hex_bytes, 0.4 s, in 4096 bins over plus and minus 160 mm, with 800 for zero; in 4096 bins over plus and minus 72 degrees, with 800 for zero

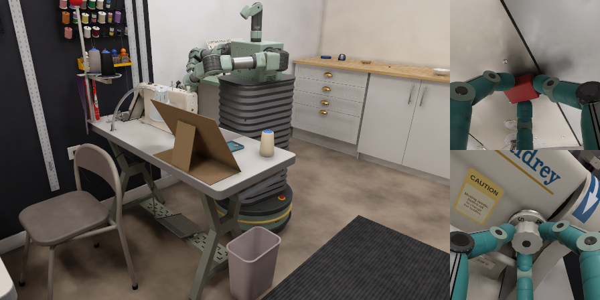R -405 504 2051, -71 8 -70, -71 -9 70, 27, tips 0 -20 146, 20 13 147, -18 10 146. L -219 604 1860, -12 99 -12, 69 17 71, 25, tips 0 18 145, 18 -11 146, -18 -11 146. Base. Camera 1384, 0 39 92, 100 -1 0

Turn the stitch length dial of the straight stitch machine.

800800800800800800D0E8007408498E888C872729871874800800800800800800D4280D86281C8E87B286D6FF7A0880800800800
